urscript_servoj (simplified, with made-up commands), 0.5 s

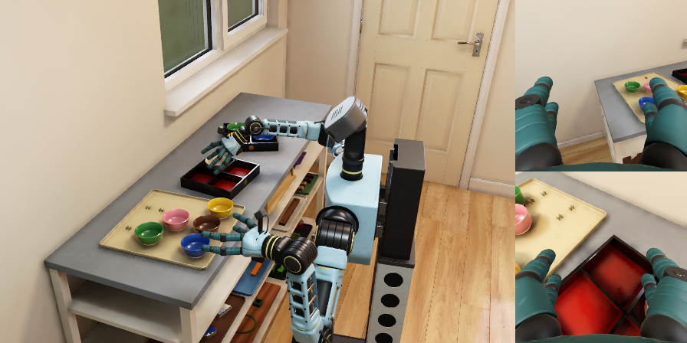R joints 64 74 -58 99 -87 45 -101, 610 -317 935, 70 40 -59, 50 -87 1, 109, tips 18 -63 131, 19 63 131, -19 62 131, -19 -63 131. L joints 3 36 73 142 -85 88 -101, 342 379 1131, 94 -32 -7, -33 -93 -14, 112, tips 19 66 131, 19 -66 131, -19 -66 131, -19 66 131. Torso joints 564. Base. Camera -5 1436 1928, 21 -85 -49, -97 -24 0
right: servoj([1.1244, 1.2928, -1.0056, 1.7211, -1.5190, 0.7907, -1.7638])
right: rq_move(6)
right: set_thumb([0.018, -0.063, 0.131])
right: set_index([0.019, 0.063, 0.131])
right: set_middle([-0.019, 0.062, 0.131])
right: set_ring([-0.019, -0.063, 0.131])
left: servoj([0.0602, 0.6197, 1.2804, 2.4864, -1.4794, 1.5366, -1.7662])
left: rq_move(0)
left: set_thumb([0.019, 0.066, 0.131])
left: set_index([0.019, -0.066, 0.131])
left: set_middle([-0.019, -0.066, 0.131])
left: set_ring([-0.019, 0.066, 0.131])
set_torso([0.564])
set_base([0.000, 0.000, 0.0000])

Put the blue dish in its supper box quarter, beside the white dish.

right: servoj([1.1689, 1.0984, -1.0556, 1.9812, -1.9325, 0.8784, -1.2540])
right: rq_move(7)
right: set_index([0.019, 0.062, 0.131])
right: set_ring([-0.019, -0.062, 0.131])
set_base([0.000, 0.000, 0.0001])
